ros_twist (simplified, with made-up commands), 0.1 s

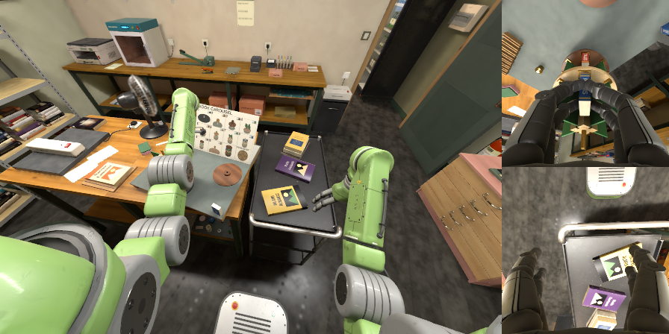R 468 -247 215, 0 0 -100, 0 100 0, 126, tips 18 -74 147, 18 74 147, -18 74 147, -18 -74 147. L 610 422 255, -17 28 -94, -84 -55 0, 0, tips 19 5 146, 18 -8 146, -18 -15 147, -18 14 147. Base. Head 10 48. Camera 112 14 792, 66 12 -75, 17 -98 0

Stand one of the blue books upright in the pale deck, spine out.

right_twist: {linear: {x: 0.000, y: 0.000, z: 0.000}, angular: {x: 0.00, y: 0.00, z: 0.00}}
right_gripper: {position: 0.126}
right_thumb: {thumb_x: 0.000, thumb_y: 0.000, thumb_z: 0.000}
right_index: {index_x: 0.000, index_y: 0.000, index_z: 0.000}
right_middle: {middle_x: 0.000, middle_y: 0.000, middle_z: 0.000}
right_ring: {ring_x: 0.000, ring_y: 0.000, ring_z: 0.000}
left_twist: {linear: {x: 0.002, y: -0.002, z: -0.018}, angular: {x: 0.00, y: 0.00, z: 0.00}}
left_gripper: {position: 0.000}
left_thumb: {thumb_x: 0.000, thumb_y: 0.000, thumb_z: 0.000}
left_index: {index_x: 0.000, index_y: 0.000, index_z: 0.000}
left_middle: {middle_x: 0.000, middle_y: 0.000, middle_z: 0.000}
left_ring: {ring_x: 0.000, ring_y: 0.000, ring_z: 0.000}
cmd_vel: {linear: {x: 0.000, y: 0.000}, angular: {z: 0.00}}
head: {pan: 0.00, tilt: 0.00}
